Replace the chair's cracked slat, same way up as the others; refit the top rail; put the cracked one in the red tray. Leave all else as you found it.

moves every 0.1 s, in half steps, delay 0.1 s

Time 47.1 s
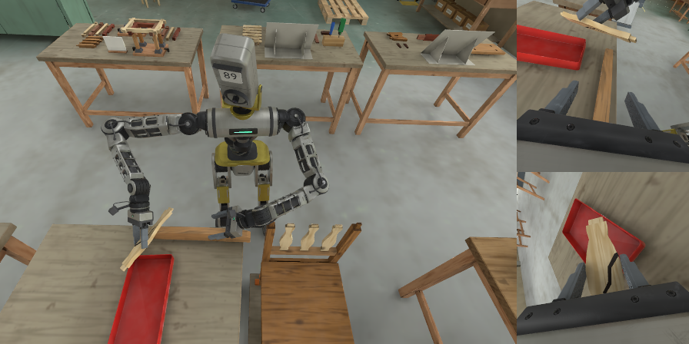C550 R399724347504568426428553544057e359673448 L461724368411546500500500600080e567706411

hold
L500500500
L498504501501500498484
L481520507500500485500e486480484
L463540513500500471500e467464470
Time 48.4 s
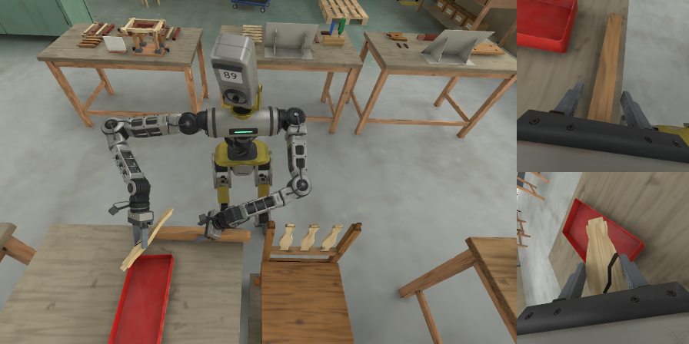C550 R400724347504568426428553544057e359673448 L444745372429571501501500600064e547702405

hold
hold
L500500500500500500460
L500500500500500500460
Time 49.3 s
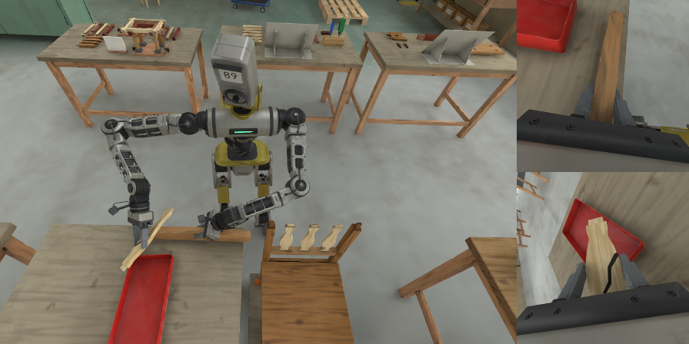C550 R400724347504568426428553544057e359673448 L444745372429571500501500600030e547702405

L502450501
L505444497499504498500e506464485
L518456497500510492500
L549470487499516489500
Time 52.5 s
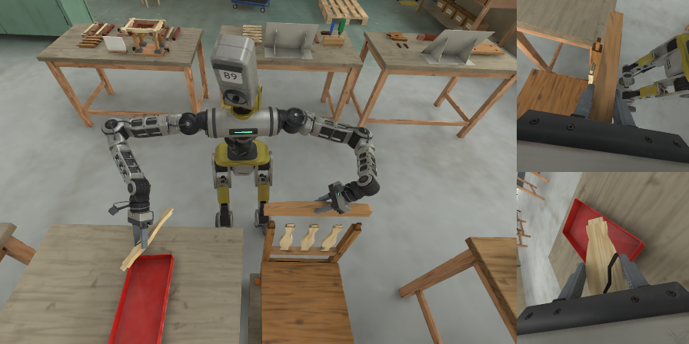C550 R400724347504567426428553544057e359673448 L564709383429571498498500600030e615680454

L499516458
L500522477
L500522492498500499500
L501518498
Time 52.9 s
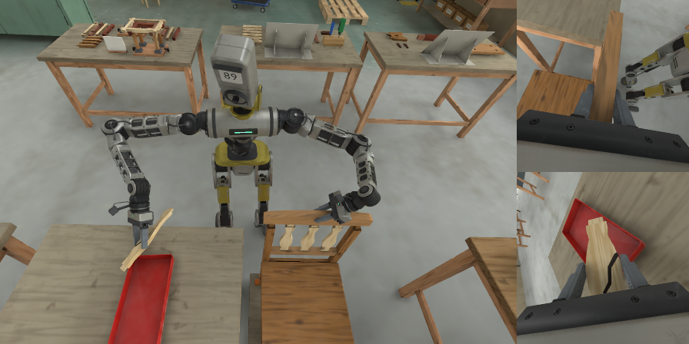C550 R400724347504568426428553544057e359673448 L563714377429571499499501600030e613683448

hold
L500506500
L500500500
hold
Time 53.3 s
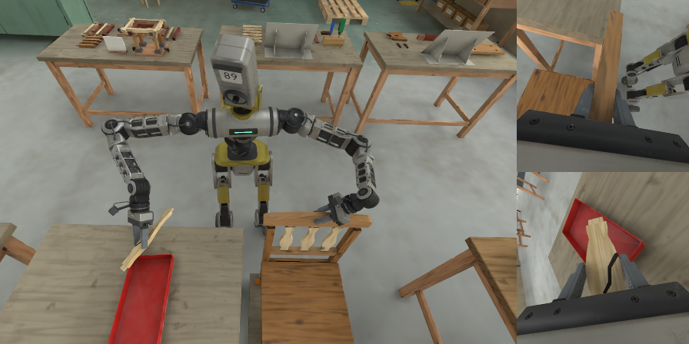C550 R400724347504568426428553544057e359673448 L563715377429571499499501600030e613683448

hold
hold
hold
hold
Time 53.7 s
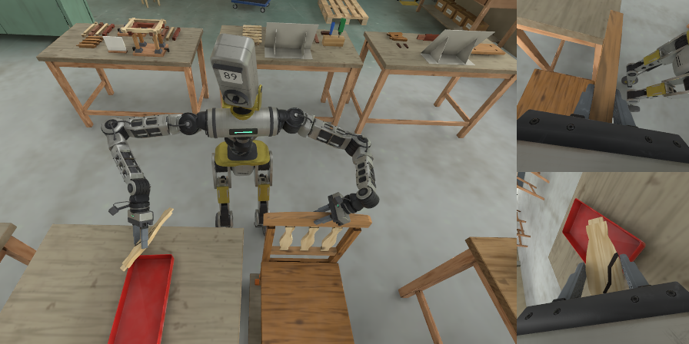C550 R400724347504568426428553544057e359673448 L563715377429571499499501600030e613683448

L500506500
L500516500
L500522500
L500522500
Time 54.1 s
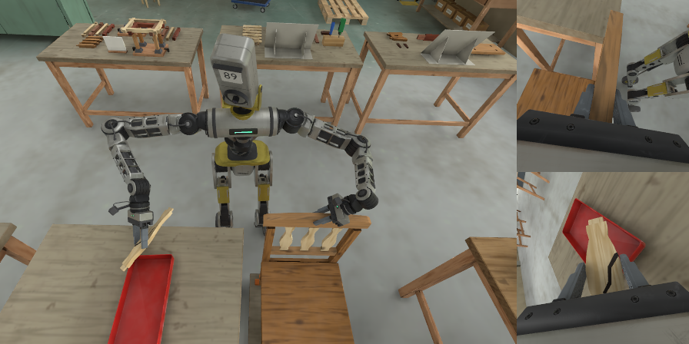C550 R400724347504568426428553544057e359673448 L563718377429571499499501600030e613684449

L500520500
L500516500
L500510500
hold
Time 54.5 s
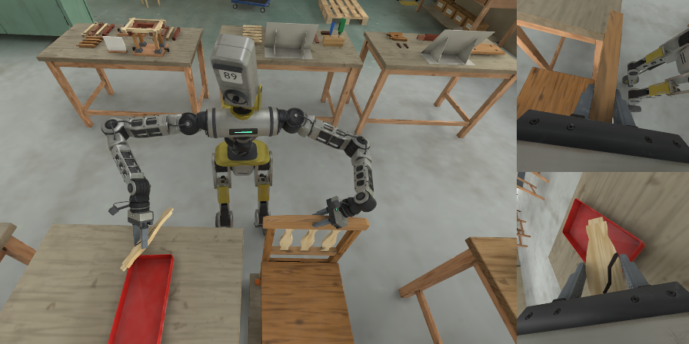C550 R399724347504567426428553544057e359673448 L563721377429571499499501600030e613685449

hold
L500508500501500498540
L500508500501500498540
L499504502500500500525
L499500502
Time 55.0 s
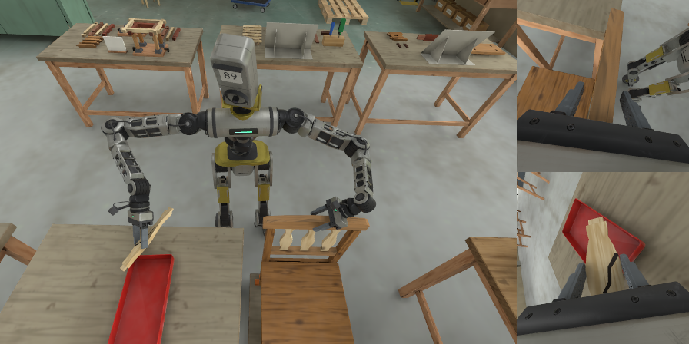C550 R400724347504568426428553544057e359673448 L563722377430571499499500600070e613685449

hold
hold
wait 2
R505502472496494507500 L500472500
R510506442493488517500 L500444500
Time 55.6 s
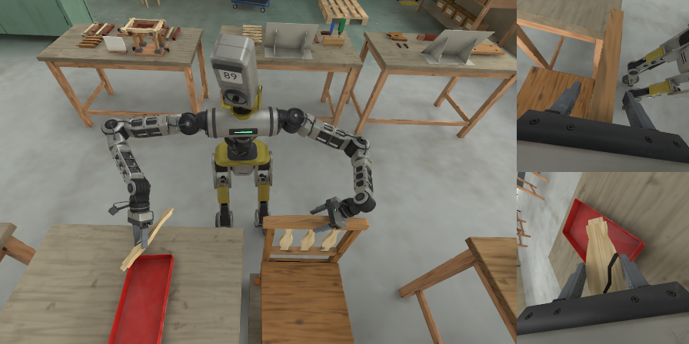C550 R400724345504567426426552542057e360675446 L563720377429571499499500600072e613685449

R513510416491484526500 L501438498500496500500e505478505
R515510400490480535500 L500444500499490502500e507478512
R517512393493478540500 L498454499498476506500e512482532
R517514393495476542500 L498462499497460510500e516482554
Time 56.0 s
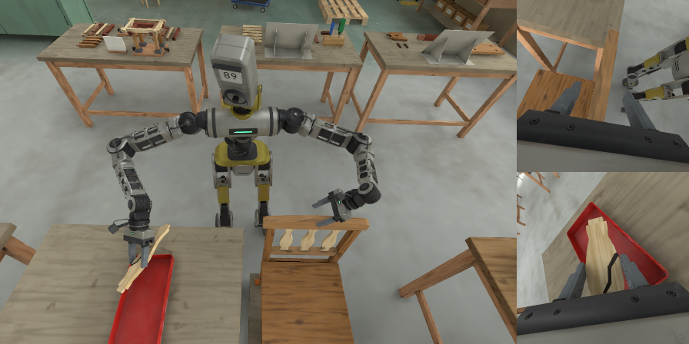C550 R403727324500563423410534528057e368690430 L563708377429570492490501599072e614680452

R516512397495476542500 L499466502497452512500e518476571
R516508405495478540500 L499464504496450514500
R513506423495484534500 L497470503497456512500
R509506444497488526500 L499478502497468510500
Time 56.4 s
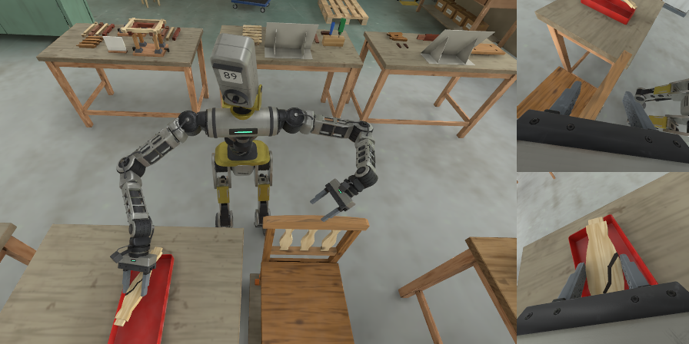C550 R406729304494560420401506512057e380695414 L562701377431563465455501589072e618675466

R504502472498494514500 L499488502498484506500
R500500492498498506500
R498500499 L500500500
R500500500
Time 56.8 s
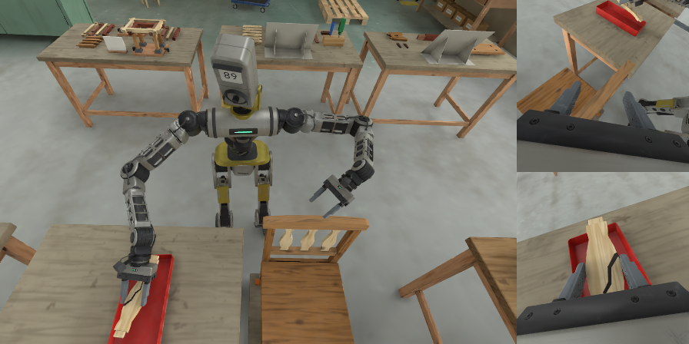C550 R406730300492559420400499509057e383696411 L562699377432561459449500586072e618673469

R501504498501500498500
R500526492509500496500
R499550487519498497500
R498562483521498499500
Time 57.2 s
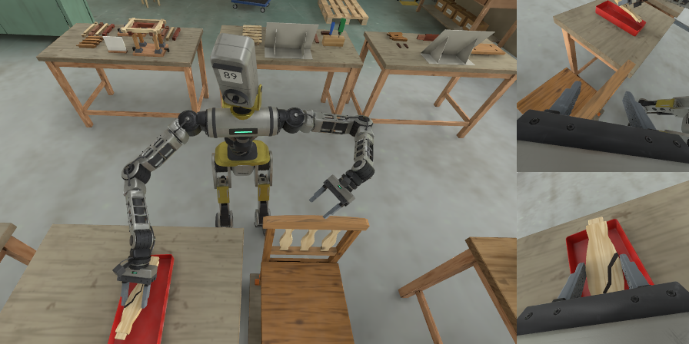C550 R406735298494565424400501508057e386696408 L563699377432561460449500586072e618673469

R500564485517500498500
R499560487509500498500
R498552491
R499542496
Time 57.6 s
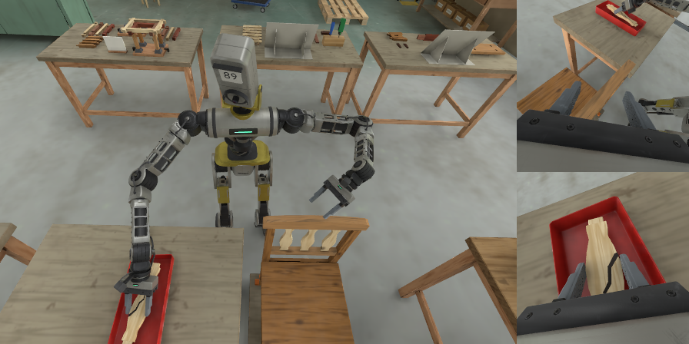C550 R406749295495571429400501508057e394699404 L563699377432561460449500586072e618673469

R500530500
R500514500
R500504500
hold
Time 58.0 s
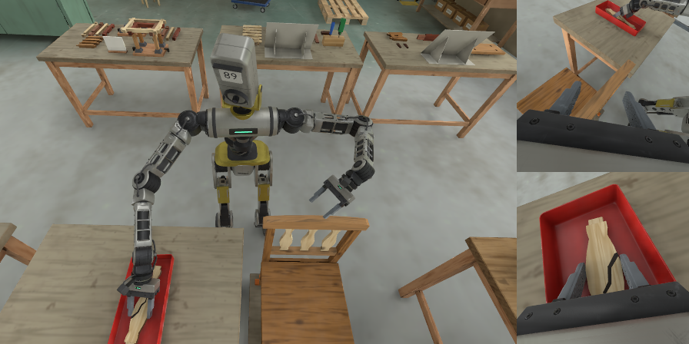C550 R406752295495570429400500508057e395701404 L563699377432561460449500586072e618673469

hold
R500504500502500501523
hold
hold
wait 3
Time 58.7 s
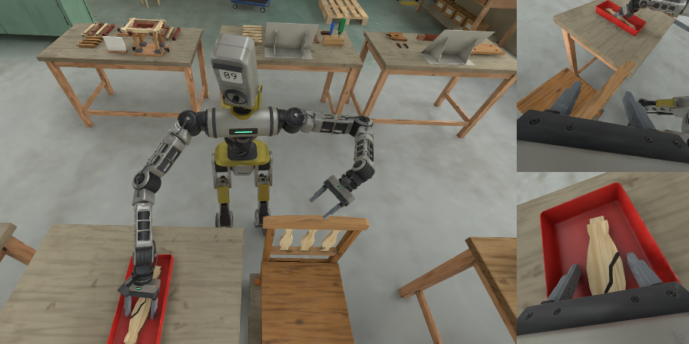C550 R406753295494571430400500508080e396701403 L563699377432561460449500586072e618673469

R499474510
R501448521
R504428530494502498500e450476524
R506424537492502500500e446474531
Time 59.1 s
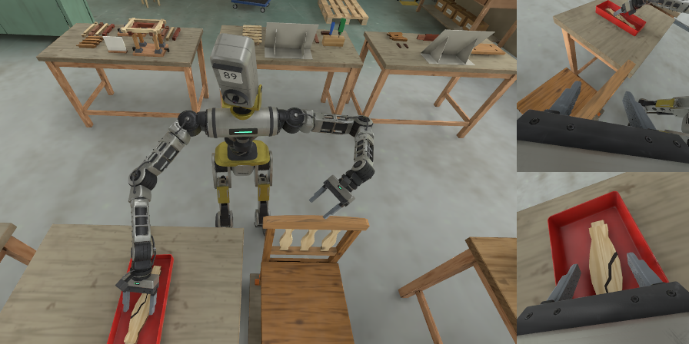C550 R406743299494570429400500509080e388697407 L563699377432561460449500586072e618673469

R506418547489504501500
R509414552487504501500
R508428546487504501500
R506446533492502500500
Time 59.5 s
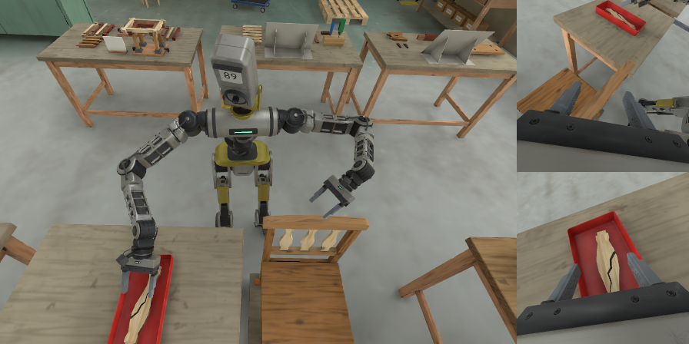C550 R408726310491563423401500512080e378693415 L563699378432561460449500586072e618674469

R504472516496502499500
R501490504
hold
hold
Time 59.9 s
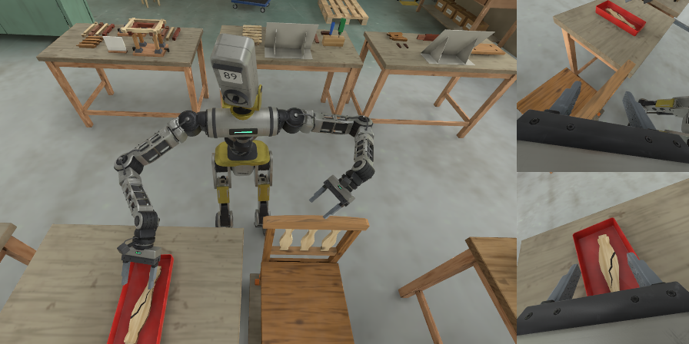C550 R408722312491562422401501513080e376692417 L563699377432561460449500586072e618674469

hold
hold
hold
hold
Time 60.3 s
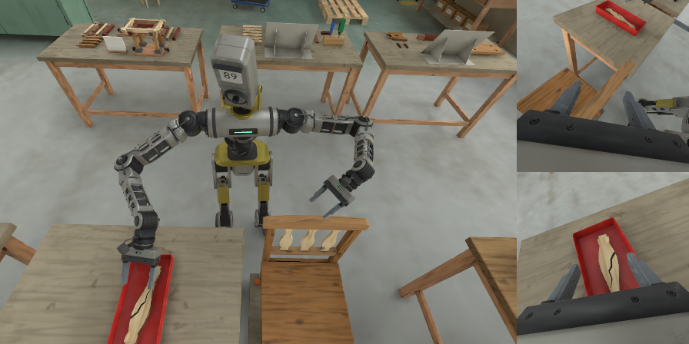C550 R408722312491562422401501513080e376692417 L563699377432561460449500586072e618674469

hold
hold
hold
hold
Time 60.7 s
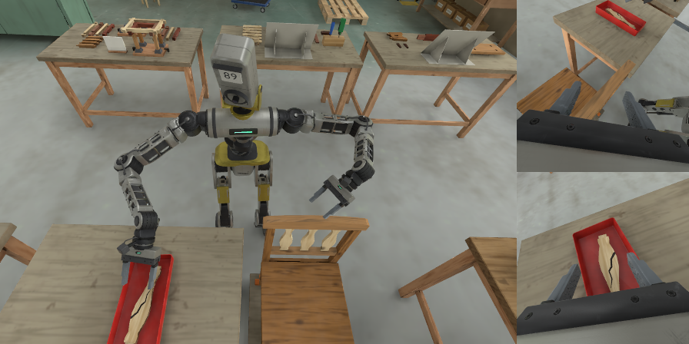C550 R408722312491562422401501513080e376692417 L563699377432561460449500586072e618674469

done
